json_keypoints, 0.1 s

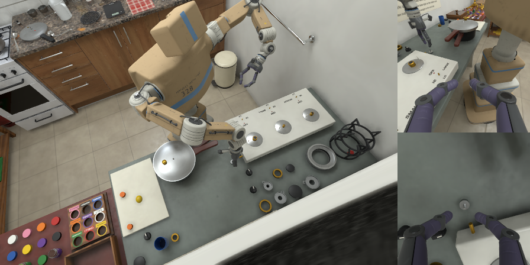R 449 -142 875, 0 0 -100, -64 77 0, 38, tips 0 -28 146, 0 27 146. L 264 252 1005, -10 -84 -53, -99 12 0, 18, tips 0 18 146, 0 -17 147. Base. Camera 606 -525 1970, -34 33 -88, 80 60 -8
{"right": {"points": [449.2, -141.6, 995.3, 467.6, -164.0, 875.3, 430.5, -119.5, 875.3], "thumb": [0.0, -27.6, 145.9], "index": [0.0, 26.9, 146.5]}, "left": {"points": [276.4, 352.9, 1068.0, 245.3, 253.9, 1004.7, 283.4, 249.4, 1004.8], "thumb": [0.0, 17.9, 146.0], "index": [0.0, -17.1, 146.9]}, "base": [0.0, 0.0, 0.000]}

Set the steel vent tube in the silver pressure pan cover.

{"right": {"points": [449.3, -141.6, 995.2, 467.5, -163.8, 875.2, 430.7, -119.6, 875.2], "thumb": [0.0, -27.3, 145.8], "index": [0.0, 27.1, 146.4]}, "left": {"points": [276.7, 352.6, 1068.0, 245.7, 253.7, 1004.6, 283.5, 249.1, 1004.7], "thumb": [0.0, 18.2, 145.9], "index": [0.0, -16.8, 146.8]}, "base": [0.1, 0.1, 0.000]}
